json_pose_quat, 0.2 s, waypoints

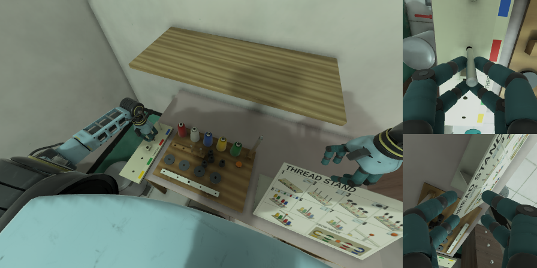R 361 -299 334, -1 0 -100, -91 -41 1, 29, tips 19 -23 131, 19 23 131, -19 23 131, -19 -23 131. L 403 397 82, -1 -1 -100, 0 -100 1, 5, tips 19 11 131, 19 -10 131, -19 -6 130, -19 6 130. Base. Head 18 58. Camera 119 22 730, 50 16 -85, 31 -95 0
{"right": {"position": [0.361, -0.299, 0.334], "rotation": [0.003, 0.840, -0.543, -0.001], "gripper": 0.029, "thumb": [0.019, -0.023, 0.131], "index": [0.019, 0.023, 0.131], "middle": [-0.019, 0.023, 0.131], "ring": [-0.019, -0.023, 0.131]}, "left": {"position": [0.403, 0.397, 0.082], "rotation": [0.005, 1.000, 0.001, -0.003], "gripper": 0.005, "thumb": [0.019, 0.011, 0.131], "index": [0.019, -0.010, 0.131], "middle": [-0.019, -0.006, 0.130], "ring": [-0.019, 0.006, 0.130]}, "base": [0.000, 0.000, 0.000], "head": [0.313, 1.011]}

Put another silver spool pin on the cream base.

{"right": {"position": [0.361, -0.300, 0.334], "gripper": 0.030, "ring": [-0.019, -0.022, 0.131]}, "left": {"position": [0.402, 0.398, 0.079], "rotation": [0.001, 1.000, 0.003, 0.000], "gripper": 0.000, "thumb": [0.019, 0.006, 0.129], "index": [0.019, 0.001, 0.127], "middle": [-0.019, 0.002, 0.126], "ring": [-0.019, -0.002, 0.126]}, "head": [0.310, 1.011]}
